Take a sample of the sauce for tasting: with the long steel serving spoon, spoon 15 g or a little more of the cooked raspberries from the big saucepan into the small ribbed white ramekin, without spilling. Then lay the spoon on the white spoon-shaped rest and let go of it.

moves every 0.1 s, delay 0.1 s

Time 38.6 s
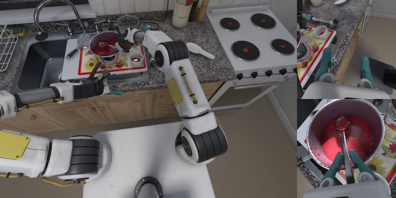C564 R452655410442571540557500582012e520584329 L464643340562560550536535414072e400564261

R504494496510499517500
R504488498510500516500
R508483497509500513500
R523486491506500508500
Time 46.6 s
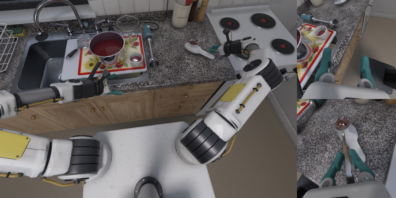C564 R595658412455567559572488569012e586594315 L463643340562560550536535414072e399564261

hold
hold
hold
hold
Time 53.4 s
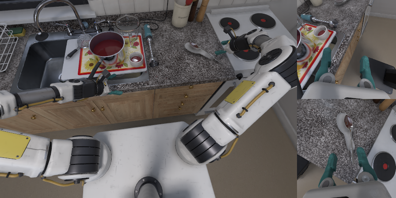C564 R598646401475578557554462575049e583572306 L463643340562560550536535414072e399564261

hold
hold
hold
hold
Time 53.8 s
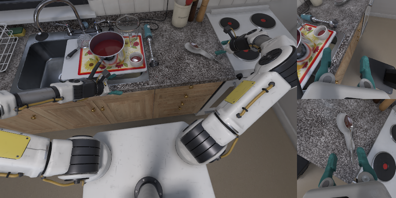C564 R598646401475578557554462575049e583572306 L463643340562560550536535414072e399564261

done
